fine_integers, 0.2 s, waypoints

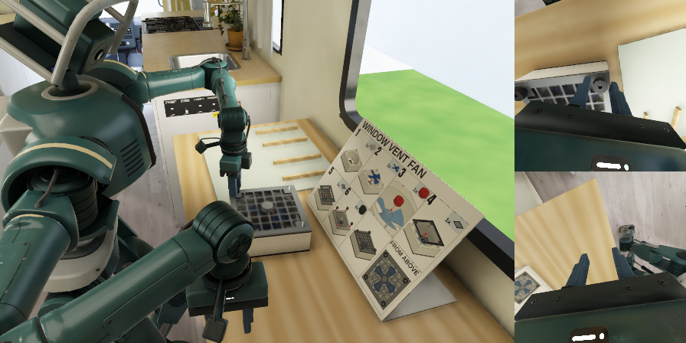R 294 -397 1028, 0 2 -100, -100 2 0, 43. L 354 58 955, 0 0 -100, 37 93 0, 35. Base. Camera 281 -722 1543, 14 81 -56, 99 -17 0
29386,-39697,102757,-21934,22301,215,4253,35418,5850,95486,5845,30865,-72,3486,0,0,0

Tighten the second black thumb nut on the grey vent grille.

29400,-39738,102794,-21931,22303,215,4253,35389,5825,95537,-2482,31300,-65,3486,1,1,0
